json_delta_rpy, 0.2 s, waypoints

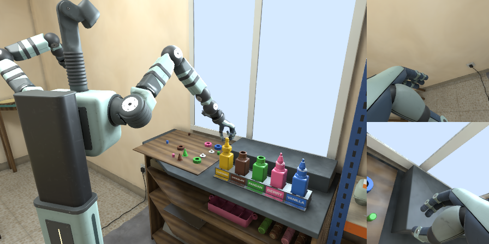R 447 -514 122, -1 0 -100, 55 -83 0, 27, tips 12 20 105, 20 59 105, 5 59 105, -9 34 56. L 441 330 394, 0 0 -100, -99 -17 0, 81, tips 13 10 103, 18 -89 104, 3 -89 105, -11 -90 102. Base. Camera -691 -614 593, 91 26 -32, 27 -96 -2

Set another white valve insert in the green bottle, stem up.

{"right": {"position": {"x": 25.2, "y": 43.0, "z": -13.4}, "rotation": {"roll": 0.3, "pitch": -0.1, "yaw": 2.0}, "thumb": {"thumb_x": 0.2, "thumb_y": -0.6, "thumb_z": 0.0}, "index": {"index_x": 0.0, "index_y": 0.7, "index_z": 0.0}, "middle": {"middle_x": 0.0, "middle_y": 0.1, "middle_z": 0.0}, "ring": {"ring_x": 0.0, "ring_y": 0.1, "ring_z": -0.6}}, "left": {"rotation": {"roll": -0.1, "pitch": 0.0, "yaw": 0.0}}, "base": {"forward": 0.0, "left": -0.1, "turn_left": 0.0}}
